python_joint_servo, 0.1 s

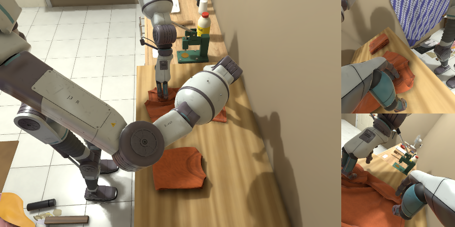R joints 63 28 -72 81 88 -59 -49, 659 29 84, 0 1 -100, -1 100 1, 30, tips 21 33 153, 30 83 154, 5 83 154. L joints 90 45 -124 113 80 -30 -23, 453 105 36, 0 16 -99, 0 99 16, 73, tips 22 -13 153, 30 -104 155, 6 -109 154. Torso joints 569. Base. Camera 438 -731 922, 4 60 -80, 100 -7 0
right.servo_j([1.095, 0.483, -1.261, 1.414, 1.540, -1.029, -0.862])
right.gripper.move(0.030)
right.move_thumb(0.021, 0.033, 0.153)
right.move_index(0.030, 0.083, 0.154)
right.move_middle(0.005, 0.083, 0.154)
left.servo_j([1.566, 0.783, -2.172, 1.971, 1.395, -0.526, -0.407])
left.gripper.move(0.073)
left.move_thumb(0.022, -0.013, 0.153)
left.move_index(0.030, -0.104, 0.155)
left.move_middle(0.006, -0.109, 0.154)
torso.move(0.569)
base.move(0.000, 0.000, 0.000)

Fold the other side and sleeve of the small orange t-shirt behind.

right.move_index(0.030, 0.084, 0.154)
left.servo_j([1.565, 0.778, -2.170, 1.971, 1.389, -0.527, -0.398])
left.gripper.move(0.069)
left.move_thumb(0.022, -0.015, 0.153)
left.move_index(0.030, -0.101, 0.154)
left.move_middle(0.006, -0.104, 0.154)
